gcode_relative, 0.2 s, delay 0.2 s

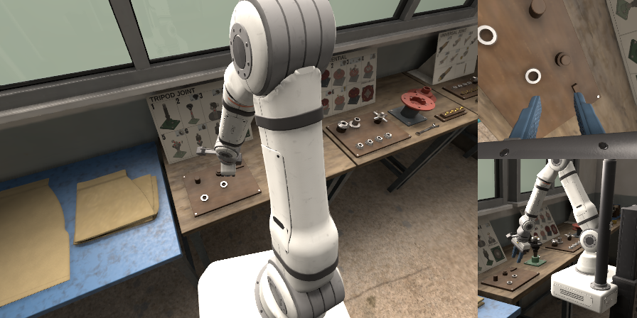R 493 85 937, 34 0 -94, 93 -16 34, 41. Camera 0 136 1575, 63 -12 -76, -19 -98 0

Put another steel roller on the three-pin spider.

G91 G1 X-2.8 Y7.3 Z-2.1 A2.2 B-0.4 C-0.2 S40.7
